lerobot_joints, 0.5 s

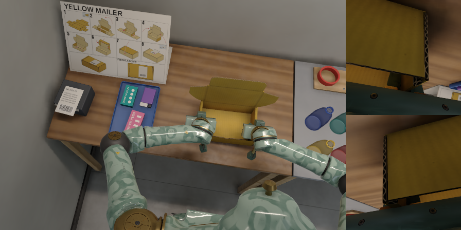R joints 62 28 -85 98 50 -86 101, 530 -97 24, 54 2 -84, -3 100 0, 9. L joints 65 30 -89 100 50 -87 109, 530 118 29, 56 2 -83, -4 100 0, 9. Torso joints 320. Base. Camera 87 168 1179, 36 5 -93, 15 -99 1
{"right_j1.pos": 61.9, "right_j2.pos": 27.8, "right_j3.pos": -85.2, "right_j4.pos": 98.0, "right_j5.pos": 50.1, "right_j6.pos": -85.9, "right_j7.pos": 101.2, "right_grip.pos": 9, "left_j1.pos": 65.0, "left_j2.pos": 30.2, "left_j3.pos": -89.2, "left_j4.pos": 100.2, "left_j5.pos": 50.2, "left_j6.pos": -87.4, "left_j7.pos": 108.9, "left_grip.pos": 8, "t1.pos": 319.8, "forward.pos": 0.0, "left.pos": 0.0, "turn_left.pos": 0.0}

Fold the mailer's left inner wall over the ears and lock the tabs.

{"right_j1.pos": 61.2, "right_j2.pos": 28.0, "right_j3.pos": -85.8, "right_j4.pos": 97.5, "right_j5.pos": 47.7, "right_j6.pos": -84.0, "right_j7.pos": 100.8, "right_grip.pos": 7, "left_j1.pos": 63.6, "left_j2.pos": 28.8, "left_j3.pos": -89.9, "left_j4.pos": 97.5, "left_j5.pos": 48.2, "left_j6.pos": -86.1, "left_j7.pos": 109.1, "left_grip.pos": 7, "t1.pos": 318.3, "forward.pos": 0.0, "left.pos": -0.1, "turn_left.pos": 0.0}
